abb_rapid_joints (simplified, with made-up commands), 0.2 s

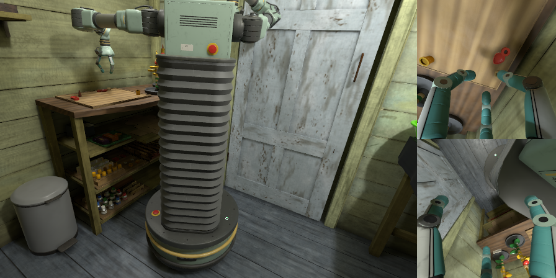R joints 103 27 -49 140 -98 139 161, 238 -138 1171, 0 0 -100, 0 100 0, 142, tips 0 -82 147, 71 41 147, -71 41 147. L joints 94 81 -99 79 -120 102 79, 404 615 945, 0 -1 -100, -39 92 -1, 46, tips 0 31 147, 27 -16 147, -27 -16 146. Torso joints 382. Base. Camera -1017 -82 1117, 92 1 -39, 4 -100 6
T_ROB_R: MoveAbsJ [103.0,27.3,-49.0,139.6,-97.7,138.6,161.4], v10, fine, tool0;
T_ROB_R: g_MoveTo 142.1;
T_ROB_R: Set_thumb [0.0,-81.8,146.7];
T_ROB_R: Set_index [70.8,40.8,146.7];
T_ROB_R: Set_middle [-70.7,40.8,146.7];
T_ROB_L: MoveAbsJ [93.8,81.4,-98.9,79.2,-120.1,102.2,79.1], v10, fine, tool0;
T_ROB_L: g_MoveTo 46.1;
T_ROB_L: Set_thumb [0.0,31.1,146.6];
T_ROB_L: Set_index [26.7,-15.8,146.7];
T_ROB_L: Set_middle [-26.7,-15.9,146.4];
Set_torso [381.9];
Set_base [0.0,0.0,0.0];

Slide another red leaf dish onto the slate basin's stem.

T_ROB_R: MoveAbsJ [103.0,27.4,-49.0,139.6,-97.7,138.6,161.3], v10, fine, tool0;
T_ROB_R: Set_index [70.7,40.8,146.8];
T_ROB_L: MoveAbsJ [86.1,81.4,-99.0,70.6,-113.5,92.4,87.9], v300, fine, tool0;
T_ROB_L: g_MoveTo 46.2;
T_ROB_L: Set_thumb [0.0,31.2,146.6];
T_ROB_L: Set_index [27.3,-15.4,146.9];
T_ROB_L: Set_middle [-26.8,-15.9,146.3];
